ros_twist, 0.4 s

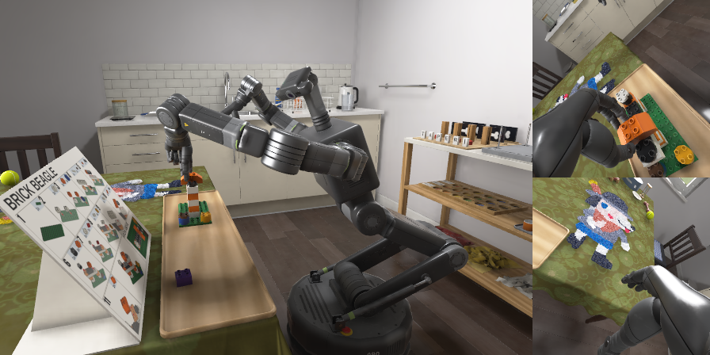R 475 -244 205, 0 0 -100, 100 0 0, 96, tips 15 -12 123, 21 106 124, 4 106 125, -13 107 122, -28 104 102. L 618 201 147, 1 0 -100, -8 100 0, 29, tips 15 -21 125, 24 -66 125, 4 -65 125, -10 -43 56, -22 -42 51. Base. Camera 507 1195 403, -13 -96 -27, -99 14 -2

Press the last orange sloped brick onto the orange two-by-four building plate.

right_twist: {linear: {x: -0.002, y: 0.000, z: 0.001}, angular: {x: 0.00, y: 0.00, z: 0.00}}
right_gripper: {position: 0.096}
right_thumb: {thumb_x: 0.000, thumb_y: 0.000, thumb_z: 0.000}
right_index: {index_x: 0.000, index_y: 0.000, index_z: 0.000}
right_middle: {middle_x: 0.000, middle_y: 0.000, middle_z: 0.000}
right_ring: {ring_x: 0.000, ring_y: 0.000, ring_z: 0.000}
right_little: {little_x: 0.000, little_y: 0.000, little_z: 0.000}
left_twist: {linear: {x: -0.039, y: 0.026, z: 0.148}, angular: {x: -0.01, y: 0.00, z: 0.19}}
left_gripper: {position: 0.042}
left_thumb: {thumb_x: 0.000, thumb_y: 0.014, thumb_z: 0.001}
left_index: {index_x: -0.001, index_y: -0.027, index_z: 0.001}
left_middle: {middle_x: 0.003, middle_y: -0.026, middle_z: 0.000}
left_ring: {ring_x: 0.001, ring_y: 0.001, ring_z: 0.008}
left_little: {little_x: -0.001, little_y: 0.000, little_z: 0.007}
cmd_vel: {linear: {x: 0.000, y: 0.000}, angular: {z: 0.000}}
